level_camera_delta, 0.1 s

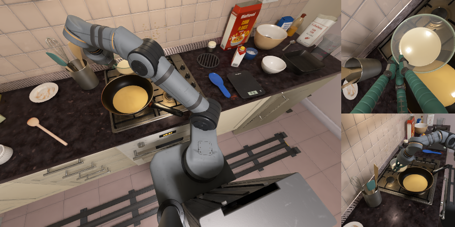R -312 475 593, -8 84 53, 95 -9 29, 9. Camera 656, 0 86 51, 100 0 0

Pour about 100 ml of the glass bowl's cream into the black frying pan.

R494496457494506503491
